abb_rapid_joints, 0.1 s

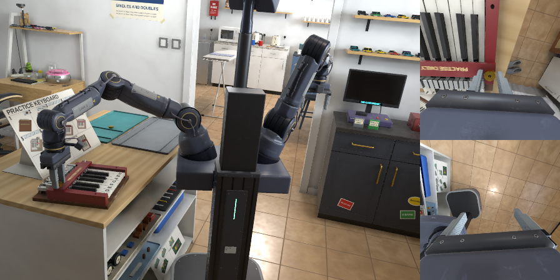R joints 32 -9 2 104 -18 76 -27, 285 -425 1109, 0 0 -100, 0 -100 0, 110. L joints 102 48 -59 64 56 79 104, -270 634 930, 0 -2 -100, -98 20 0, 32. Torso joints 535. Base. Camera -1402 216 1544, 93 -8 -35, -5 -100 8
T_ROB_R: MoveAbsJ [31.9,-8.9,2.0,103.7,-17.5,75.6,-26.9], vmax, fine, tool0;
T_ROB_R: g_MoveTo 110.0;
T_ROB_L: MoveAbsJ [101.9,47.8,-59.5,64.1,56.4,78.9,103.8], vmax, fine, tool0;
T_ROB_L: g_MoveTo 32.4;
Set_torso [535.2];
Set_base [0.0,0.0,0.0];

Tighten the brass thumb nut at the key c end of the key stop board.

T_ROB_L: MoveAbsJ [102.0,47.8,-59.4,64.1,56.5,78.9,103.8], vmax, fine, tool0;
T_ROB_L: g_MoveTo 0.4;
Set_base [-0.2,0.0,0.0];
